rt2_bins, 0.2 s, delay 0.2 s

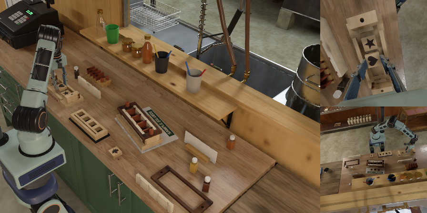R 402 452 979, 0 -1 -100, -100 1 0, 48. Base. Camera -349 -1091 2103, 57 55 -61, 72 -69 4

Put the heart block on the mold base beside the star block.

0 128 128 127 128 128 128 187 128 128 128
